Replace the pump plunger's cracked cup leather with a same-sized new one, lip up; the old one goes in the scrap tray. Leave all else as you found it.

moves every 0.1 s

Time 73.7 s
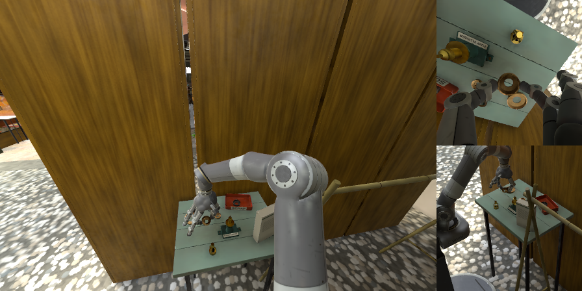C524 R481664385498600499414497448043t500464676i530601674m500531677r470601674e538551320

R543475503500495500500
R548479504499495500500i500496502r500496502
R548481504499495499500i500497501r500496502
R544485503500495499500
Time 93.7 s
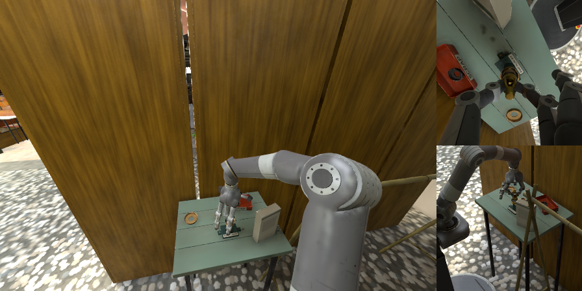C524 R510659387501600500445500417010t500483675i530594676m500516676r470594676e552547309

R499502500501553500500
R499502500501552500500
R499502500500552500500
R499502500500553500500
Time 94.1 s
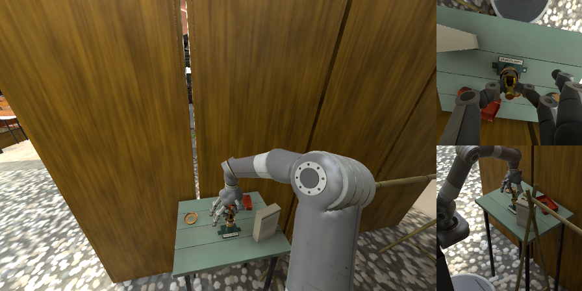C524 R510659387501600500402501483010t500482675i530594676m500516676r470594676e546544307

R499502501500553500500e490498499
R499502501500552500500
R499502501500551500500
R499502501501550500500
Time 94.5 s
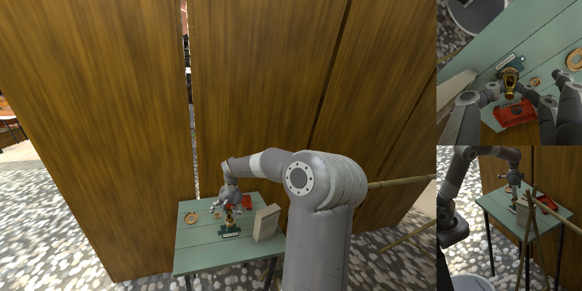C524 R510659387501600500419501558010t500482675i530594676m500515676r470594676e541543306

R499502501501550500500
R499502501501550500500
R499502501500550501500
R499502501500550501500
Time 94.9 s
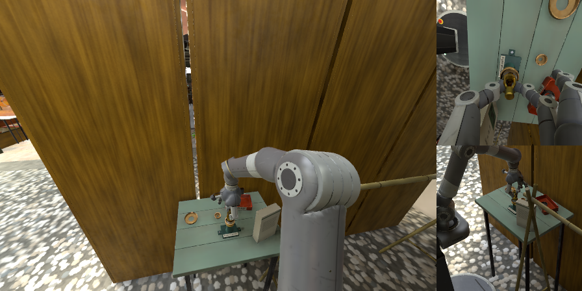C524 R510659387500600500483500598010t500482675i530594676m500515676r470594676e536541305

R499502501500550500500
R500502501501550500500e495499500
R500502501501550500500
R500502501500550500500
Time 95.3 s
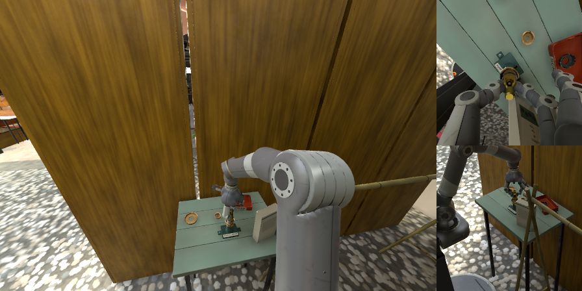C524 R510659387500600500556500583010t500482675i530594676m500515676r470594676e533541304

R500502501500550500500
R500502501501550500500
R500502501501540500500
R500502501500520500500
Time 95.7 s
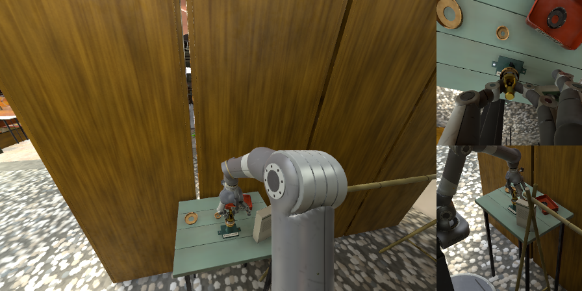C524 R510659387500600500594499533010t500482675i530594676m500515676r470594676e530541304

hold
R500502501500501500500
hold
hold
R501502501500499500500t500511496i500503499m500485494r500502499
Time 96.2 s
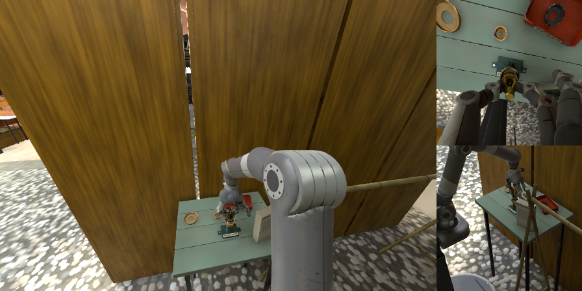C524 R510659387500600500595499531010t500482675i530594676m500515676r470594676e529541304

R501502500500497500500t500500499i500513493m500497498r500513493
R501502500500497500500t500488501i500525485m500512502r500521488
R501502501500497500500t500483501m500517502r500519488
R501502500500496500500t500482501i500516489m500519502r500516489
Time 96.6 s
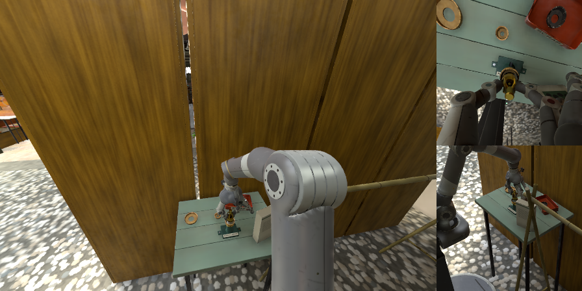C524 R510660387500600501594499535030t500471676i530617663m500524677r470614665e530541304

R501502500500491500500t500489501i500510492m500520503r500512491
R500501500500475500500t500495500i500506495m500507501
R500500500500458500500t500499500m500501500r500505496
R500501500499450500500m500497500
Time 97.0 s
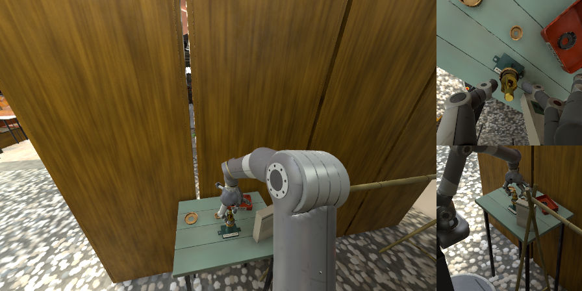C524 R510660387500600500567499574048t500464676i530624657m500536678r470624658e531541304

R500501500499449500500e511503503
R500501500500450500500m500498500
R501501500500450500500
R500501500500449500500
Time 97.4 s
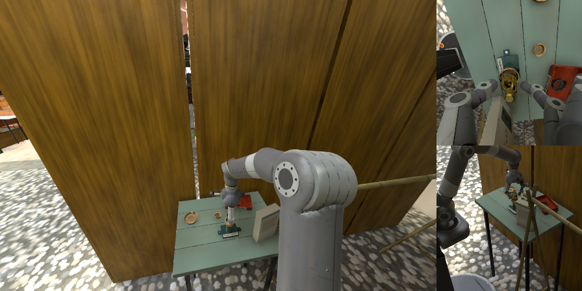C524 R510660387500600500494500600046t500464676i530624657m500534678r470625657e535541305

R500502500500449500500
R500502500500450500500
R500502500500449500500e513503505
R500501500499449500500
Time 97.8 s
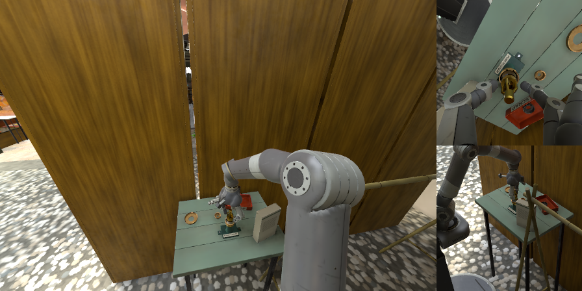C524 R511662387500600500424500565046t500464676i530624657m500534678r470625657e540543306

R501501500499450500500
R500502500500450500500
R500502500500449500500
R500501500500449500500
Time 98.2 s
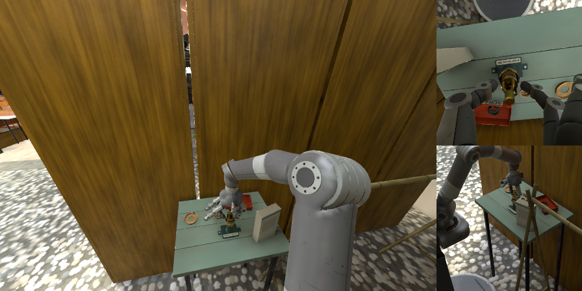C524 R511662387500600500400500492046t500464676i530624657m500534678r470625657e545544308

R500501500500450500500
R500501500500450499500e515507505
R500502500500450499500
R500502500500450500500
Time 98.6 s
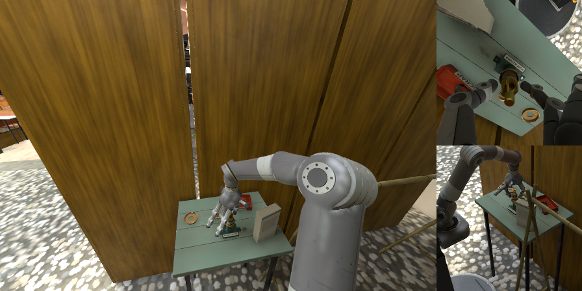C524 R510663387501600500436501423046t500464676i530624657m500534678r470625657e551547310

R500501500499449500500
R500501500499449500500
R500502500500453500500
R500501500500472500500
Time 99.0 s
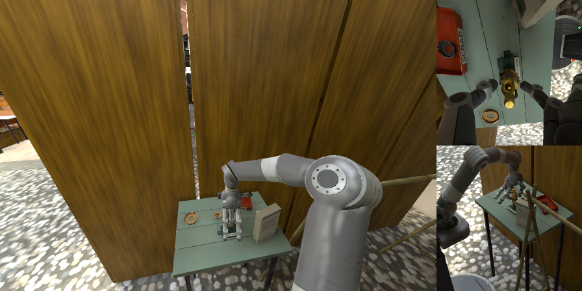C524 R511663387501600500503500400046t500464676i530624657m500534678r470625657e557550312

R499500500500491500500
hold
hold
R501500499500500500500t500504500m500495500
R501499499500499501500t500512500m500488500
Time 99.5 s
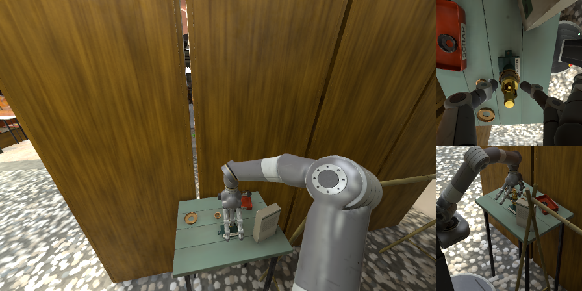C524 R510663387501600500506500400045t500464676i530624657m500533678r470625657e558550312

Rt500512500m500488500
R500500500500505500500t500512500m500487500
R500501500500524500500t500502499m500495498
R500501500500543500500t500507497i500496504m500486495r500496504
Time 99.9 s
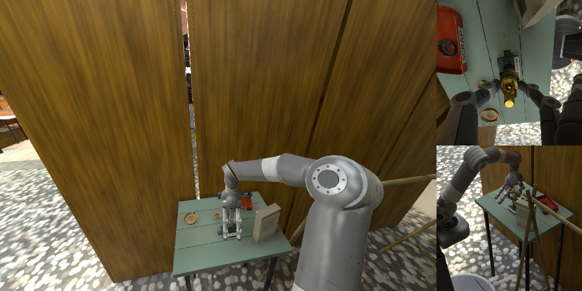C524 R511663387500600500491500400031t500472677i530624657m500527680r470625657e557549311

R500501500499551500500t500512495i500493506m500478491r500493506e488494498
R500500500500552500500t500514495i500493506m500477491r500493506
R500500500500552500500t500516495i500492506m500476491r500492506
R500500500500552500500t500515495i500492506m500475491r500492506
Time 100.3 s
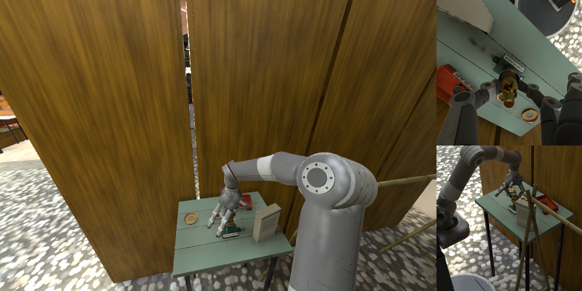C524 R510663387500600500422500438030t500472676i530617663m500525678r470617663e550547310

R500500501500552500500i500492506r500492506
R501500500500552500500i500492505m500476491r500492505
R501500500500552500500i500492505r500492505
R501500501500551500500i500494504r500493504e490497498
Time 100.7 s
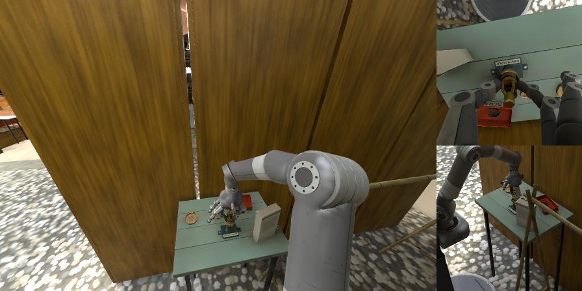C524 R510663387500600500401500514030t500472676i530607670m500526678r470607670e544544308

R501500501500551500500i500493504r500492504
R501500500500552500500
R501500500500552499500i500497501r500494503
R501500500500552499500i500498501r500494503
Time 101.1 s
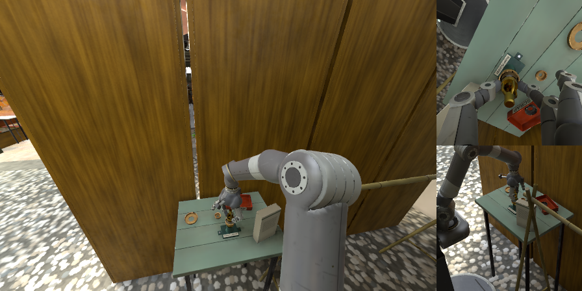C524 R510663387500600500442500581030t500472676i530600674m500526678r470600674e539543307

R501500500500551500500i500497501
R501500500500549500500
R501500500500549500500e495499499
R501500500500549500500i500497501
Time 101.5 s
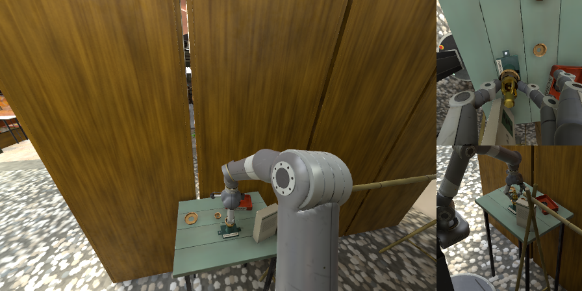C524 R510664387500600500516500599030t500472676i530597675m500526678r470595676e535542306

R502500500500549500500
R501500499500550500500
R501500499500550500500
R501500499500549500500
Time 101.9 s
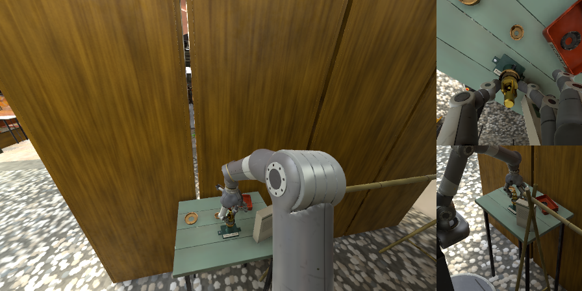C524 R510664387500600500580500560030t500472676i530595676m500525678r470595676e531541305

R501500499500536500500
R501500499499515500500
hold
R501500499500500500500
